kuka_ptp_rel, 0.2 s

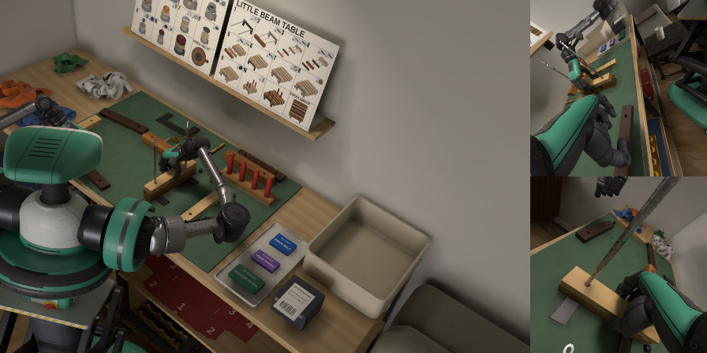R joints 79 54 -65 97 95 -64 -27, 550 -159 888, -2 1 -100, 45 89 1, 37, tips 15 20 124, 21 73 125, 4 73 125, -13 72 122, -27 70 109. L joints 77 55 -55 104 108 -82 -48, 471 152 941, 0 0 -100, 5 100 0, 26, tips 16 -18 106, 16 -76 108, 6 -43 74, -10 -40 66, -21 -39 60. Torso joints 194. Base. Camera -834 -581 2232, 74 4 -67, 18 -97 14

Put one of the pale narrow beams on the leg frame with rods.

R: GRIP(48.5)
R: SET_thumb({thumb_x 0.0, thumb_y -6.4, thumb_z 0.0})
R: SET_index({index_x 0.0, index_y 6.1, index_z -0.1})
R: SET_middle({middle_x 0.0, middle_y 5.2, middle_z 0.0})
R: SET_ring({ring_x 0.0, ring_y 6.1, ring_z 0.0})
R: SET_little({little_x 0.1, little_y 9.7, little_z 0.0})
L: GRIP(26.7)
